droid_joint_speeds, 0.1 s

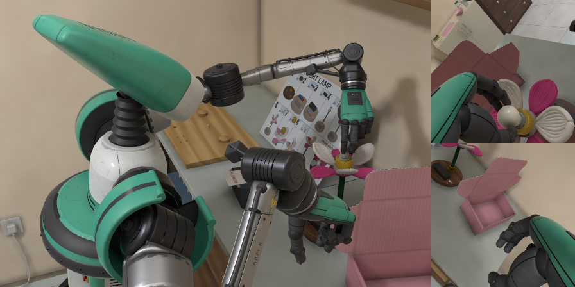R joints 146 110 -85 140 109 -98 19, 278 -319 1135, -1 0 -100, 96 30 -1, 37, tips 15 21 124, 24 73 126, 6 73 126, -10 40 66, -21 39 60. L joints 106 14 -84 38 126 -99 -83, 588 70 1061, 1 0 -100, 41 91 0, 29, tips 15 -24 124, 24 -67 125, 6 -67 124, -10 -43 56, -22 -42 51. Torso joints 231. Base. Camera -39 -837 1649, 26 84 -47, 95 -32 -4

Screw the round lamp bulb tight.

[0.01, 0.00, 0.01, 0.01, 0.01, -0.01, 0.01, 0.61, 0.000, 0.000, 0.000, 0.000, 0.000, 0.000, 0.000, 0.000, 0.000, 0.000, 0.000, 0.000, 0.000, 0.000, 0.000, -0.03, 0.42, 0.04, 0.69, -0.04, 0.45, 0.66, 0.67, 0.002, 0.013, 0.001, 0.003, -0.020, -0.002, 0.000, -0.023, -0.001, 0.000, 0.000, 0.000, 0.000, 0.000, 0.000, 0.000, 0.000, 0.000, 0.00]
